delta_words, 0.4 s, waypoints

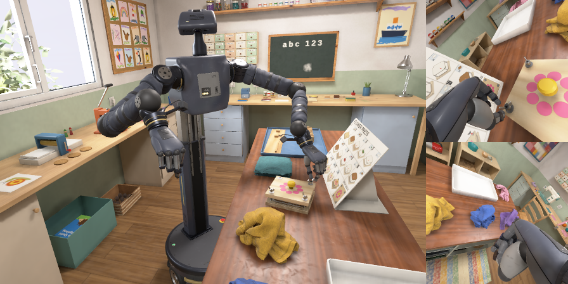R -119 335 680, 0 100 0, 58 0 -81, 0, tips 21 44 80, 17 48 125, 6 43 74, -10 40 66, -22 39 60. L 405 546 1022, 5 100 -8, -43 10 90, 4, tips 15 -33 124, 16 -61 126, 6 -43 73, -10 -41 66, -22 -40 59. Base. Camera 629, -2 34 94, 100 5 0

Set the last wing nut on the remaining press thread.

R right 0t500500500i500500500m500500500r500499501l500500500 L up 65 open 1t500500500i501501500m500500500r500501500l501501501 B500500500
